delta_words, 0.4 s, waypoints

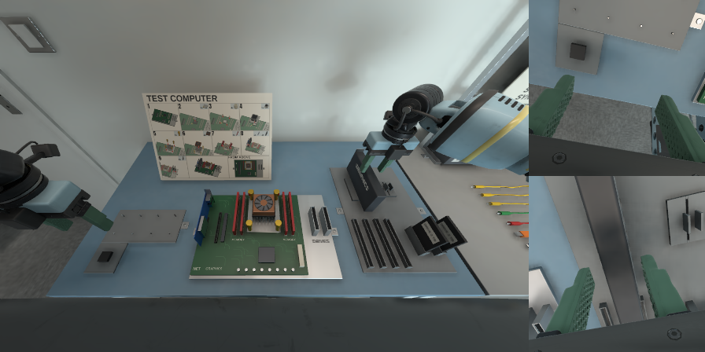R 337 405 372, 0 100 -1, 100 0 0, 46. L -375 347 158, 1 100 0, 100 -1 -1, 78. Base. Head 0 50. Camera 524, 0 77 64, 100 0 0

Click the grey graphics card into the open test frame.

R down 32 away 2 tipaway 0 L right 0 B500500500 E500500
